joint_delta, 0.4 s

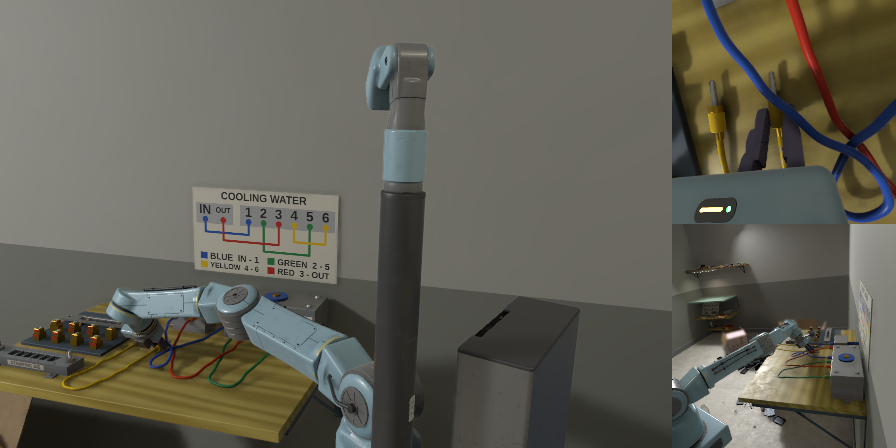R joints -163 -83 -116 38 -136 101 -113, 808 -133 16, 17 -61 -78, -96 -26 -1, 15. Torso joints 539. Base. Camera -356 754 636, 55 -81 -20, -82 -57 2

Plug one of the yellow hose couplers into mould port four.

R495511494542499522529485
